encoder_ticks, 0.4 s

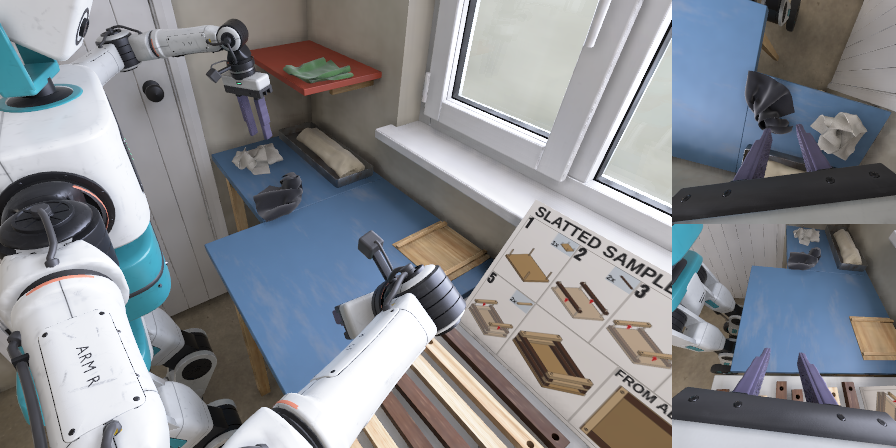R joints 86 88 -94 107 -55 68 -75, 386 -311 924, 7 62 -78, 99 -10 0, 50. L joints 94 62 -86 102 -91 91 -115, 485 324 968, 12 -1 -99, -42 90 -7, 44. Torso joints 348. Base. Camera 147 -648 1452, 40 66 -63, 85 -52 -1
3023,3045,979,3263,1417,2824,1197,50,3117,2751,1073,3206,1018,3087,744,44,348,0,0,2048

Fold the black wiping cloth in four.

2978,3061,952,3250,1561,2752,1081,50,3044,2698,1053,3134,992,3054,553,45,351,0,0,2048
